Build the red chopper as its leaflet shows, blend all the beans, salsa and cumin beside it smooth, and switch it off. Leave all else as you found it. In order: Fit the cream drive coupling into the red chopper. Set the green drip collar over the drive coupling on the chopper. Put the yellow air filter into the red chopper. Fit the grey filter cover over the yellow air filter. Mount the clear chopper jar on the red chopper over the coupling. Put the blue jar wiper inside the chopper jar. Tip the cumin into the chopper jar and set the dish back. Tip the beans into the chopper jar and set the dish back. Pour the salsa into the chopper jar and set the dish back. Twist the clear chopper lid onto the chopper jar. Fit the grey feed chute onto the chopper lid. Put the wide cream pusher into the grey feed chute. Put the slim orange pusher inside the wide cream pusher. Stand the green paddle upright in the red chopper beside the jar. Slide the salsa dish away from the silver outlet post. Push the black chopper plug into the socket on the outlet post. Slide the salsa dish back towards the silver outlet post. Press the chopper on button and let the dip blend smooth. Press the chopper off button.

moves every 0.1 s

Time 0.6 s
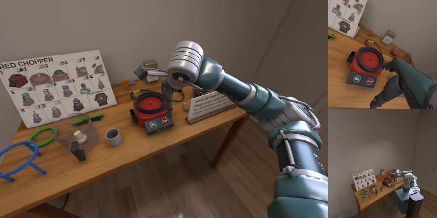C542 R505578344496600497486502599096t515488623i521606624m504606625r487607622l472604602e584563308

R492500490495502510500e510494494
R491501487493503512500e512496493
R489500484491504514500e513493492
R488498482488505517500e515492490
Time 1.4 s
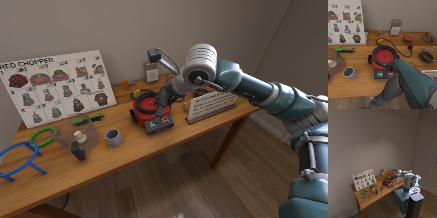C542 R494575329451583473494528596096t515488623i521606624m504606625r487607622l472604602e595557301

R487483473473514526500
R488478473470517527500
R488474474466518528500
R487471476461518529500
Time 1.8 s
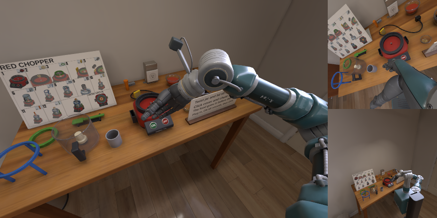C542 R490570326422550462498558581096t515488623i521606624m504606625r487607622l472604602e602561300

R485470480457518530500
R485470486452518530500
R487470494448519530500e517483482
R492471505445520529500
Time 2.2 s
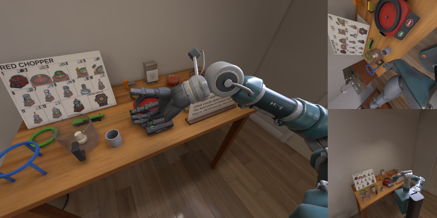C542 R483554319404484476478594527096t515488623i521606624m504606625r487607622l472604602e607563295

R500472518441523529500
R507480527438524529500
R514490537437525528500
R519497543437526528500
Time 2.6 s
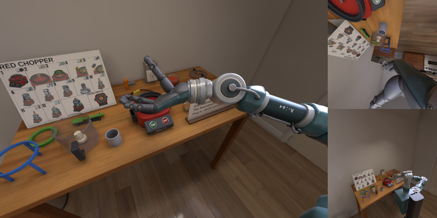C542 R485541327421452538440572466096t515488623i521606624m504606625r487607622l472604602e611559284

R519494545444525528500
R514480545457525528500e498483504
R509468543470524525500e489490515
R508467543472526523500e484496522
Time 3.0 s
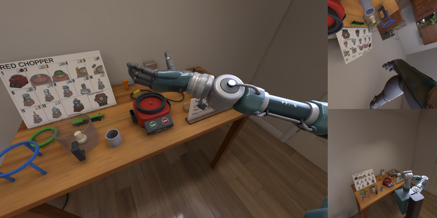C542 R493536346457466584410519462096t515488623i521606624m504606625r487607622l472604602e610553285

R510474539470525520500e481496523
R509482527472521517500e483495520
R509492518472519513500e482496519
R507501511472518510500e481496519
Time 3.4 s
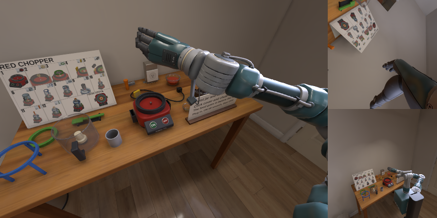C542 R499530359492499600401486492096t515488623i521606624m504606625r487607622l472604602e603550293

R509508505471518507500e482495517
R516509502472518505500e486493512
R528506500474520503500e493493506
R538503498476521502500e497494502
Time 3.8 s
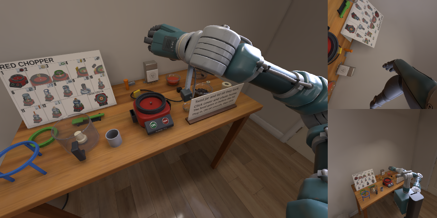C542 R507535361515537592405481524096t515488623i521606624m504606625r487607622l472604602e597548298

R541503493477520501500e499492499
R539503487477518500500e499492499
R538506481475518503500
R535510478473520510500
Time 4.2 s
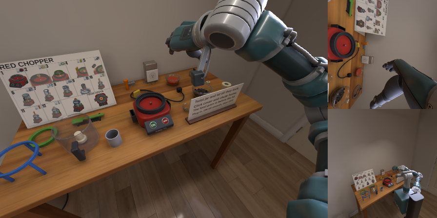C542 R524538356535564568415492552096t515488623i521606624m504606625r487607622l472604602e597545298

R530513480475521517500e512494487
R522513484479520520500e515495484
R517511487482519520500e517496482
R513509488484517519500e513498485
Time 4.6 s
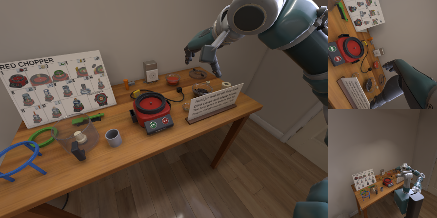C542 R534544348529589534435492575096t515488623i521606624m504606625r487607622l472604602e602543292

R511507488486516517500e512500486
R509506489488515515500e511500487
R508505490489514514500e510499487
R506503491490512512500
